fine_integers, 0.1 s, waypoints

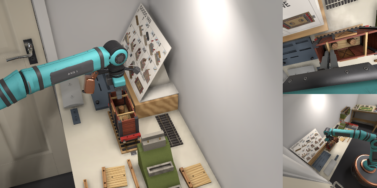R 825 45 162, 0 0 -100, -23 -97 0, 5. Base. Camera 353 -1095 1243, 34 67 -66, 87 -48 -4
82513,4479,16192,-31194,3609,45,479,0,0,0

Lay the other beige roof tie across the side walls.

82485,4489,15924,-31187,3614,32,0,-31,5,0
